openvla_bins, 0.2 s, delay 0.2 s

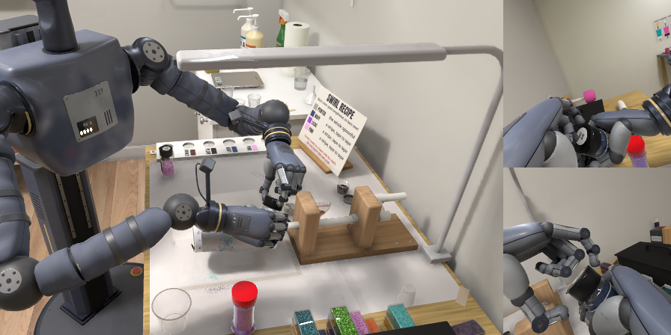R 60 112 926, 59 11 80, 78 17 -60, 0, tips 17 46 119, 22 55 122, 5 46 121, -12 53 122, -26 53 108. L 43 74 891, -19 98 2, -38 -9 92, 37, tips 15 -11 113, 15 -83 114, 6 -44 74, -10 -40 66, -22 -39 59. Base. Camera 811, 3 -83 -56

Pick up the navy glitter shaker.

128 128 128 128 128 128 0 127 127 128 128 128 128 128 128 128 128 128 128 128 128 128 128 127 128 130 118 128 99 128 128 128 128 128 128 128 128 128 128 128 128 128 128 128 128 128 128
